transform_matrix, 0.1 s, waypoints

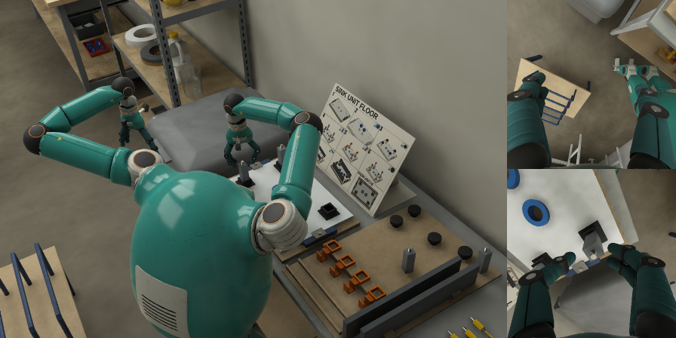R 397 151 994, 1 -1 -100, -56 83 -1, 46, tips 0 -32 145, 12 31 147, -12 31 147. L 221 454 1076, 0 0 -100, 0 -100 0, 126, tips 0 75 145, 12 -74 147, -12 -74 147. Base. Camera -737 -761 2158, 61 47 -64, 54 -83 -9
right matrix: -0.825 -0.565 0.011 0.397 -0.565 0.825 -0.007 0.151 -0.004 -0.012 -1.000 0.994; gripper: 0.046; thumb: 0.000 -0.032 0.145; index: 0.012 0.031 0.147; middle: -0.012 0.031 0.147
left matrix: 1.000 0.000 -0.001 0.221 0.000 -1.000 -0.001 0.454 -0.001 0.001 -1.000 1.076; gripper: 0.126; thumb: 0.000 0.075 0.145; index: 0.012 -0.074 0.147; middle: -0.012 -0.074 0.147
base: 0.000 0.000 0.000

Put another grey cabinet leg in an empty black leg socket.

right matrix: -0.825 -0.565 0.010 0.397 -0.565 0.825 -0.007 0.131 -0.005 -0.012 -1.000 1.031; index: 0.012 0.032 0.146
base: 0.000 -0.001 0.000
